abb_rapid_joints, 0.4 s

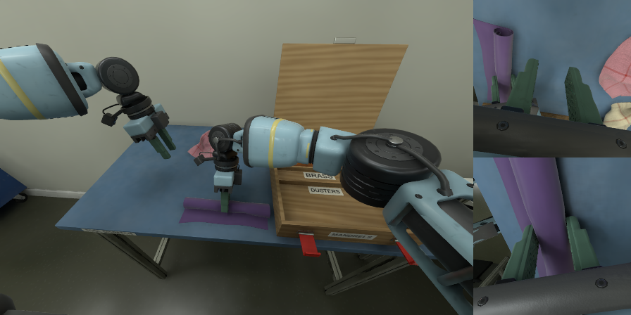R joints 120 -3 -104 64 -62 88 -25, 467 63 23, -38 0 -93, 93 0 -38, 31. L joints 143 47 -111 91 118 -77 -51, 552 241 152, 0 -26 -97, 100 0 0, 30. Torso joints 382. Base. Head 5 42. Camera 207 7 451, 74 6 -67, 9 -100 0
T_ROB_R: MoveAbsJ [120.2,-3.5,-103.5,64.2,-62.4,87.7,-25.4], vmax, fine, tool0;
T_ROB_R: g_MoveTo 30.8;
T_ROB_L: MoveAbsJ [142.7,46.5,-111.1,91.1,117.7,-76.9,-50.9], vmax, fine, tool0;
T_ROB_L: g_MoveTo 30.3;
Set_torso [381.7];
Set_base [0.0,0.0,0.0];
Set_head [4.9,41.9];

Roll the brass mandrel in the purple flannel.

T_ROB_R: MoveAbsJ [124.5,-1.9,-106.5,72.3,-67.0,80.5,-20.2], vmax, fine, tool0;
T_ROB_R: g_MoveTo 0.0;
T_ROB_L: MoveAbsJ [142.8,46.5,-111.0,91.1,117.7,-76.9,-50.8], vmax, fine, tool0;
Set_head [4.8,41.9];
